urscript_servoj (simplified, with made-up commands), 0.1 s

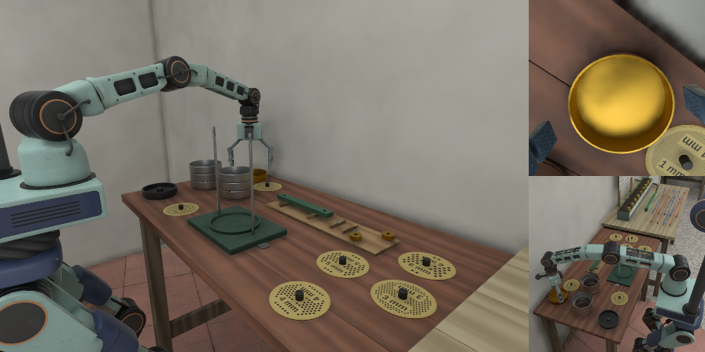R joints -18 70 -9 38 9 72 -37, 698 186 45, 0 0 -100, 76 -65 0, 138. Torso joints 319. Base. Camera -38 -861 373, 59 76 -27, 79 -61 -2
servoj([-0.3222, 1.2304, -0.1597, 0.6675, 0.1610, 1.2500, -0.6482])
rq_move(0)
set_torso([0.319])
set_base([0.000, 0.000, 0.0000])

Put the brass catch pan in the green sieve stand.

servoj([-0.3207, 1.2588, -0.1577, 0.6649, 0.1597, 1.2213, -0.6479])
set_base([0.000, 0.000, 0.0001])
